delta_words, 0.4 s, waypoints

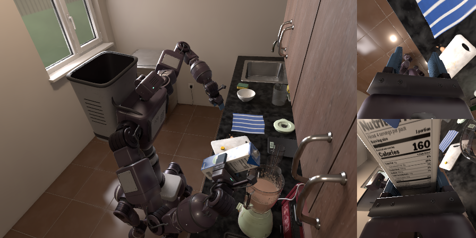R 139 662 584, 30 0 95, 58 80 -18, 67. L 215 875 1313, 32 94 11, 50 -7 -87, 60. Camera 1054, -5 59 80, 100 8 0

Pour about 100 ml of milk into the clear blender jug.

R left 8 up 9 away 3 tipaway 5 tipleft 16 close 10 L right 0
